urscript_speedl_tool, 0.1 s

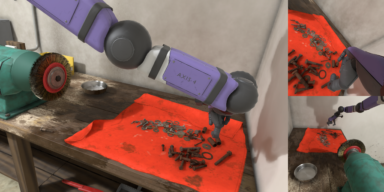R 261 360 556, 6 100 -1, 17 0 98, 24, tips 16 18 106, 16 78 105, 6 36 87, -9 31 78, -19 32 70. Base. Camera 467, 3 41 91, 100 -8 0

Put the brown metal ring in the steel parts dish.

speedl(in_tool([0.005, 0.001, 0.076, 0.00, 0.00, 0.00]), a=5)
rq_move(190)
set_thumb([0.000, 0.000, 0.000])
set_index([0.000, 0.000, 0.000])
set_middle([0.000, 0.000, 0.000])
set_ring([0.000, 0.000, 0.000])
set_little([0.000, 0.000, 0.000])
set_base([0.000, 0.000, 0.00])
